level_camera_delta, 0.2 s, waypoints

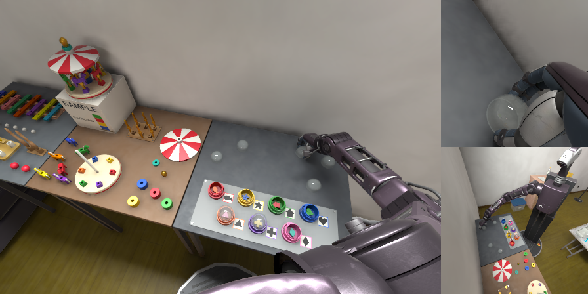R 316 664 453, 0 100 0, -10 0 100, 37, tips 13 15 104, 20 65 105, 5 64 105, -8 34 48, -18 34 44. Base. Head -20 54. Camera 678, 0 81 58, 100 0 0

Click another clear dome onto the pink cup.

R496467490500496500485t503534488i498482496m499481494r499501499l500501499 B500500500 E501500
